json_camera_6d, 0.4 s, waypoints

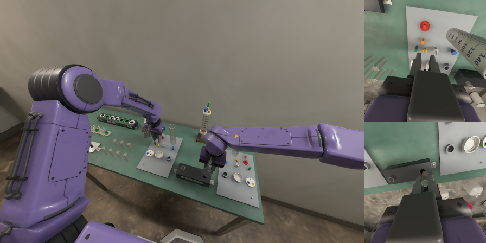R 119 210 543, 1 73 68, 96 20 -22, 18. L -146 102 714, 0 74 68, 93 25 -27, 23. Base. Camera 644, 0 -73 -68
{"right": {"position": [0.119, 0.210, 0.543], "rotation": [0.296, -0.650, 0.700, 0.955, 0.196, -0.222], "gripper": 0.018}, "left": {"position": [-0.146, 0.102, 0.714], "rotation": [0.367, -0.629, 0.686, 0.930, 0.247, -0.272], "gripper": 0.023}, "base": [0.000, 0.000, 0.000]}

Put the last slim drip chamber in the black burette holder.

{"right": {"position": [0.110, 0.218, 0.549], "rotation": [0.297, -0.648, 0.701, 0.955, 0.201, -0.218], "gripper": 0.014}, "left": {"position": [-0.143, 0.097, 0.756], "rotation": [0.376, -0.633, 0.677, 0.927, 0.256, -0.275], "gripper": 0.023}, "base": [0.000, 0.000, 0.000]}
